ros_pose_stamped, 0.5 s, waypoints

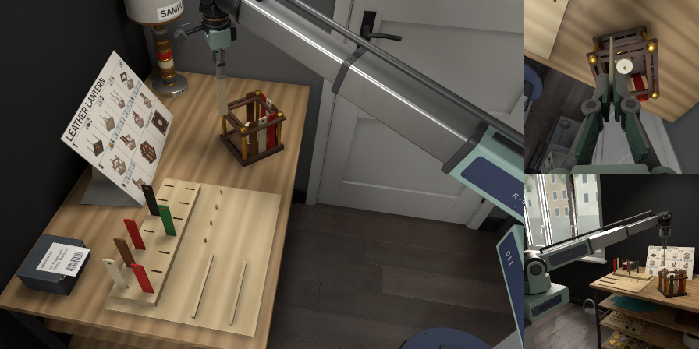R 879 -418 331, 0 0 -100, 54 -84 0, 3. Base. Camera 604 458 917, 12 -66 -74, -98 -19 1
pose: {position: {x: 0.8786, y: -0.4181, z: 0.3307}, orientation: {x: -0.960, y: -0.280, z: -0.001, w: 0.002}}
gripper: {position: 0.0028}
base: {forward: 0.0000, left: 0.0000, turn_left: 0.000}

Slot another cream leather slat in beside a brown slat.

pose: {position: {x: 0.8572, y: -0.5452, z: 0.3109}, orientation: {x: -0.932, y: -0.364, z: -0.001, w: 0.004}}
gripper: {position: 0.0000}
